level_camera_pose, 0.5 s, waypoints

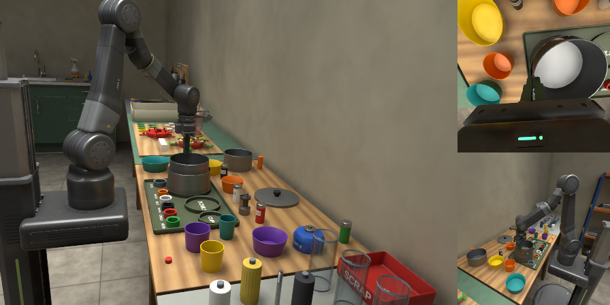R -148 394 1335, 0 100 0, 30 0 -96, 4. Base. Camera 533, 2 28 96, 100 -6 0
R463599584500600500530500404004 B500500500

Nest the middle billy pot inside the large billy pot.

R463607584500600500530500404015
